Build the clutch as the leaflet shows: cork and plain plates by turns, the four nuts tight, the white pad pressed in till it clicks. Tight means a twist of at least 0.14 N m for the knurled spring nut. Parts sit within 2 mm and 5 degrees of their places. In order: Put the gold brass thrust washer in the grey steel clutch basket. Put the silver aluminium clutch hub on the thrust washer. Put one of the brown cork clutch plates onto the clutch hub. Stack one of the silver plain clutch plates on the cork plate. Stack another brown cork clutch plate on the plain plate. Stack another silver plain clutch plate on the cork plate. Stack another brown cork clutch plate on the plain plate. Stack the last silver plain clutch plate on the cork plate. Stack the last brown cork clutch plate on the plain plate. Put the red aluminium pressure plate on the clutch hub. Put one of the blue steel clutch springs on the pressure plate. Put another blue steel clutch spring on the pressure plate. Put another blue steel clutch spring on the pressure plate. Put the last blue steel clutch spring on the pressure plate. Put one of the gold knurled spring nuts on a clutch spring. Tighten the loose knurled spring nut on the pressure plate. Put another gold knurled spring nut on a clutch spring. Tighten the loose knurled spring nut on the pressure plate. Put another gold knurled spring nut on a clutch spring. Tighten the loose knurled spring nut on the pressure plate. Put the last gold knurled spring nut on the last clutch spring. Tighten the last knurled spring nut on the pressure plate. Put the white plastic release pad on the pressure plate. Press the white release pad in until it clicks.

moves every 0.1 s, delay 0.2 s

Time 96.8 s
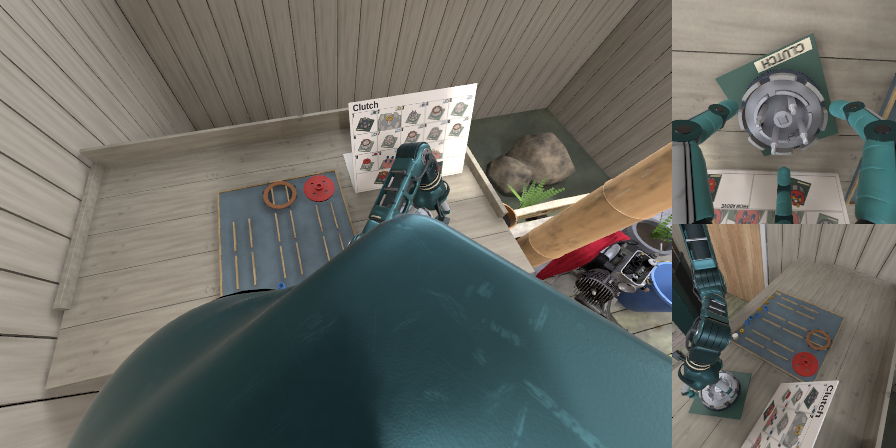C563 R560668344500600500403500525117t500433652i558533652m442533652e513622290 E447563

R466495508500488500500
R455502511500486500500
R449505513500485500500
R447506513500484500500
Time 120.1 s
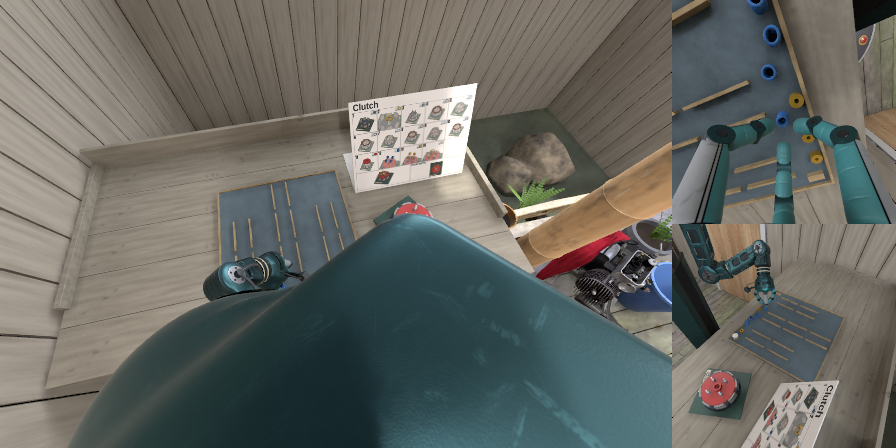C563 R457677292500600500439501421027t500478652i519511652m481511653e491644236 E447563

R501518501
R500515500
R500508500
hold
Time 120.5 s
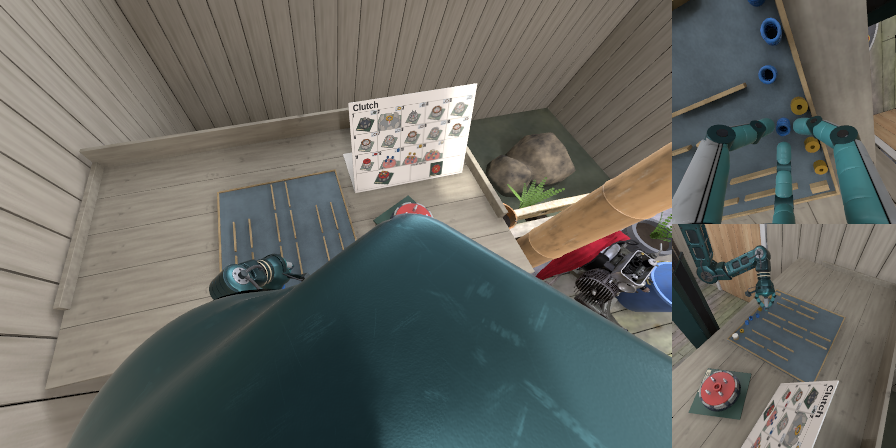C563 R457683292500600500439500421027t500478652i519511652m481511653e492644235 E447563

R500500500
hold
Rt500502500i498499500m503499500
Rt500505500i496498500m504497500
Rm505497500
Rt500505500i496498500m505497500
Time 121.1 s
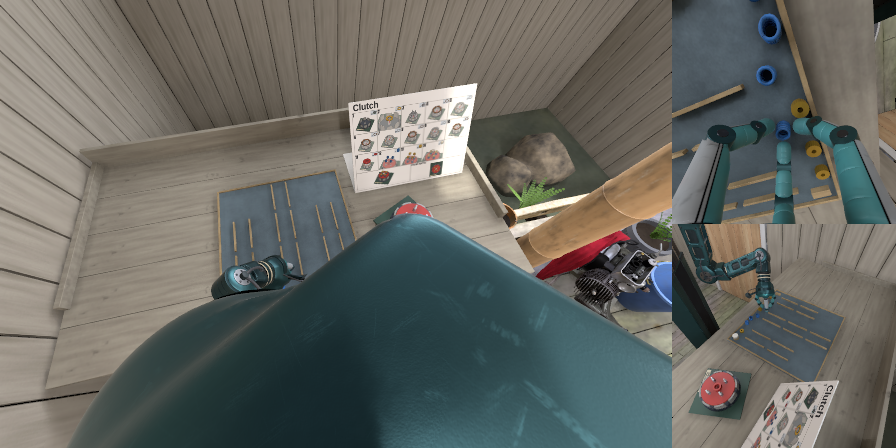C563 R457685292500600500439500421025t500479652i518510652m482510653e493644235 E447563

Rt500505500i496498500m505497500
Rt500505500i496498500m505497500
Rt500502498i497498498m504498497
Rt500505497i493496496m508495495
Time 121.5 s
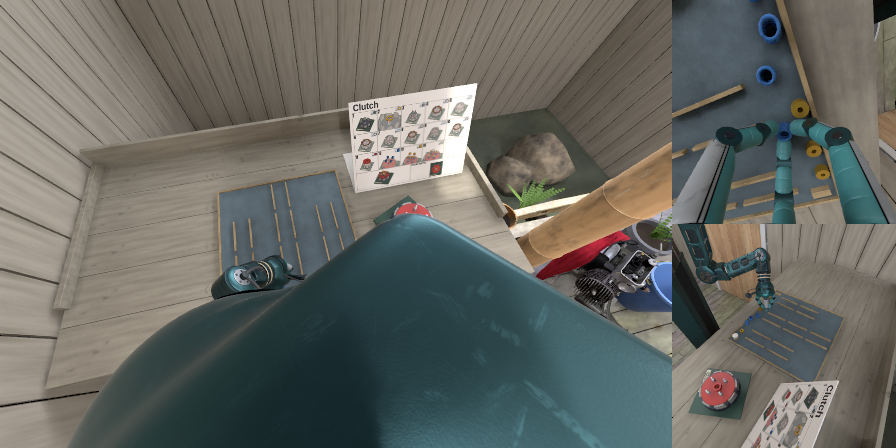C563 R457685292500600500439501421015t500484653i515508653m487508653e493644235 E447563

R500499500t500506496i492495495m509495494
R500489500
R500478501500501500500
R503471503t500505498
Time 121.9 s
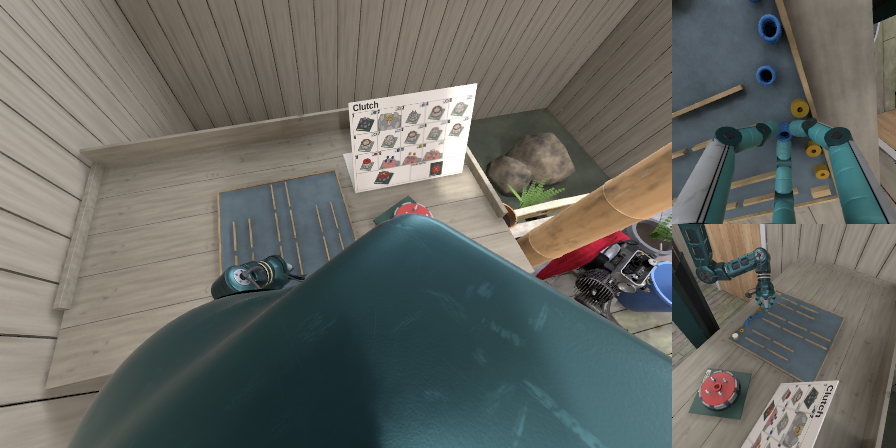C563 R457684292500600500439500421014t500485652i514508652m488507652e493644235 E447563

R507471506499502500500
R516479513499506500500
R525488521500510500500
R531494526500514500500
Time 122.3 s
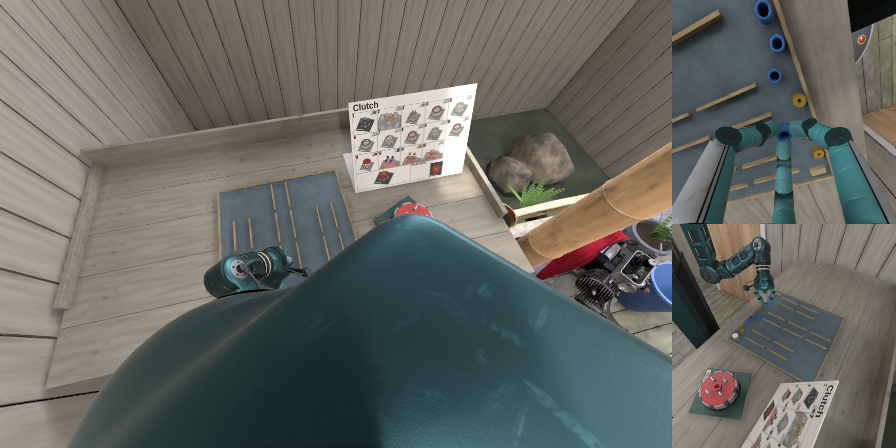C563 R459672294500600500436500423014t500485652i514508652m488507652e489644238 E447563

R534496528500517500500
R536497528500519499500
R537497527501519499500
R538497527501518499500
